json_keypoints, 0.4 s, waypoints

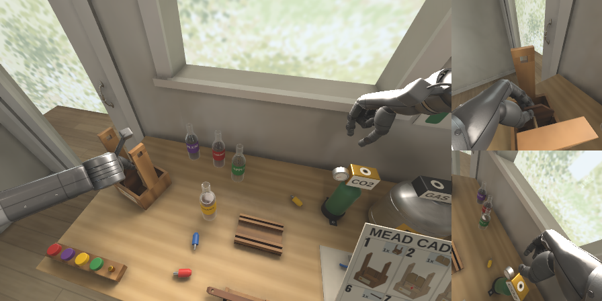R 373 -340 362, 0 0 -100, 99 17 0, 11, tips 15 29 124, 15 65 126, 6 44 74, -10 40 66, -22 39 60. L 515 283 146, 44 -25 -86, -50 -87 -1, 1, tips 15 -38 124, 24 -52 126, 6 -54 125, -10 -43 56, -22 -42 51. Base. Head -5 46. Camera 72 -8 656, 69 -6 -72, -9 -100 0
{"right": {"points": [372.5, -339.9, 481.5, 357.8, -342.6, 361.5, 387.9, -337.3, 361.6], "thumb": [14.8, 28.8, 124.0], "index": [15.2, 65.2, 125.5], "middle": [6.5, 43.5, 74.0], "ring": [-9.8, 40.5, 65.9], "little": [-21.6, 38.9, 59.6]}, "left": {"points": [462.3, 312.9, 249.5, 510.3, 274.3, 146.1, 520.5, 292.2, 146.2], "thumb": [15.0, -37.7, 124.1], "index": [24.3, -52.2, 125.7], "middle": [5.9, -54.4, 125.1], "ring": [-10.0, -42.7, 56.0], "little": [-21.7, -41.5, 50.7]}, "base": [0.0, 0.0, 0.000], "head": [-0.089, 0.802]}

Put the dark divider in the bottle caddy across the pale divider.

{"right": {"points": [372.2, -339.8, 481.7, 357.7, -342.5, 361.6, 387.6, -337.2, 361.7], "thumb": [14.9, 29.4, 124.0], "index": [15.1, 64.9, 125.5], "middle": [6.2, 43.9, 73.5], "ring": [-9.9, 40.5, 65.8], "little": [-21.4, 38.8, 59.7]}, "left": {"points": [462.4, 313.1, 230.1, 510.6, 274.8, 126.7, 520.6, 292.1, 126.8], "thumb": [17.6, -48.9, 120.4], "index": [22.4, -45.4, 123.1], "middle": [5.9, -50.4, 123.2], "ring": [-10.2, -43.0, 55.7], "little": [-21.3, -41.5, 50.7]}}
